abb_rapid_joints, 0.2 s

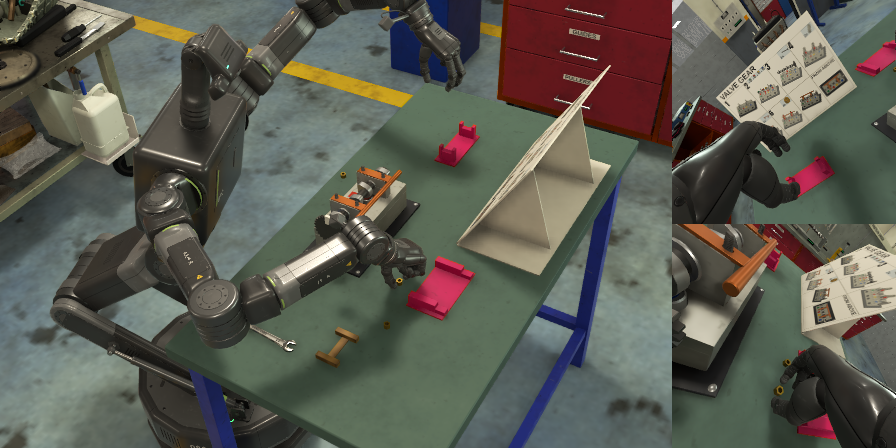R joints 106 53 -87 99 101 -59 -12, 554 -176 865, 0 0 -100, 56 83 0, 11, tips 15 29 124, 15 65 125, 7 43 74, -10 41 66, -21 39 60. L joints 141 55 -102 88 104 -75 12, 568 283 1062, 0 0 -100, -93 37 0, 46, tips 14 -16 125, 24 -76 125, 6 -77 125, -10 -40 66, -21 -39 59. Torso joints 151. Camera 797 -1372 2119, -22 71 -67, 97 23 -7
T_ROB_R: MoveAbsJ [106.2,53.3,-87.4,98.9,100.6,-58.9,-12.2], vmax, fine, tool0;
T_ROB_R: g_MoveTo 10.6;
T_ROB_R: Set_thumb [15.1,28.7,124.3];
T_ROB_R: Set_index [15.1,65.5,124.6];
T_ROB_R: Set_middle [6.7,43.1,73.7];
T_ROB_R: Set_ring [-9.7,40.7,65.6];
T_ROB_R: Set_little [-21.1,38.8,59.8];
T_ROB_L: MoveAbsJ [141.3,54.7,-101.9,87.5,103.9,-74.8,12.3], vmax, fine, tool0;
T_ROB_L: g_MoveTo 45.6;
T_ROB_L: Set_thumb [14.5,-16.1,124.8];
T_ROB_L: Set_index [23.9,-76.4,125.1];
T_ROB_L: Set_middle [6.0,-77.1,124.9];
T_ROB_L: Set_ring [-10.1,-39.9,66.3];
T_ROB_L: Set_little [-21.0,-39.1,59.3];
Set_torso [150.8];

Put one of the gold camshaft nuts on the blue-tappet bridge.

T_ROB_R: g_MoveTo 8.6;
T_ROB_R: Set_thumb [15.0,31.5,124.3];
T_ROB_R: Set_index [15.1,63.6,125.4];
T_ROB_R: Set_middle [6.6,43.2,73.3];
T_ROB_R: Set_ring [-9.7,40.8,65.3];
T_ROB_R: Set_little [-21.6,38.9,59.1];
T_ROB_L: g_MoveTo 46.1;
T_ROB_L: Set_thumb [14.6,-15.8,124.0];
T_ROB_L: Set_index [24.0,-76.5,125.1];
T_ROB_L: Set_middle [5.9,-77.2,124.9];
T_ROB_L: Set_ring [-10.2,-40.1,65.6];
T_ROB_L: Set_little [-20.6,-39.1,59.5];
